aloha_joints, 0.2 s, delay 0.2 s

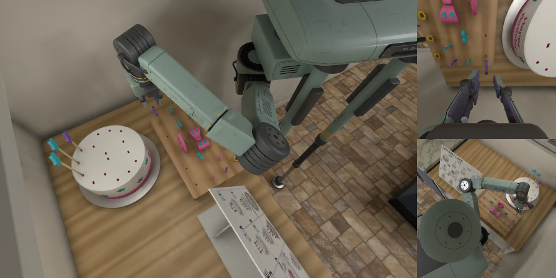R joints -80 108 59 118 55 95 19, 584 47 1036, 8 -18 -98, 93 38 0, 29. Torso joints 609. Base. Camera 473 509 1591, -8 -46 -88, -99 16 1
[-1.392, 1.888, 1.031, 2.062, 0.953, 1.666, 0.333, 0.24, 0.609, 0.000, 0.000, 0.000]

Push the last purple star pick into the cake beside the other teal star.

[-1.392, 1.884, 1.035, 2.072, 0.954, 1.659, 0.326, 0.24, 0.609, 0.000, 0.000, 0.000]
